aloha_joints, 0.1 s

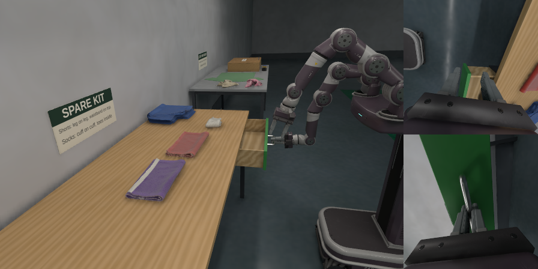R joints 0 81 64 33 0 -83 -90, 548 -188 711, 100 0 -10, -10 0 -100, 12. L joints -2 48 -8 110 1 14 -89, 540 171 907, 28 -1 -96, 96 1 28, 49. Torso joints 706. Base. Camera 595 1402 1401, 24 -89 -38, -97 -24 -5
[-0.036, 0.830, -0.145, 1.917, 0.014, 0.249, -1.545, 0.52, -0.004, 1.414, 1.118, 0.576, 0.004, -1.444, -1.572, 0.12, 0.706, 0.000, 0.000, 0.000]

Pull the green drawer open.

[-0.036, 0.828, -0.145, 1.920, 0.014, 0.247, -1.545, 0.52, -0.003, 1.406, 1.134, 0.585, 0.005, -1.459, -1.573, 0.00, 0.707, -0.006, 0.000, 0.000]
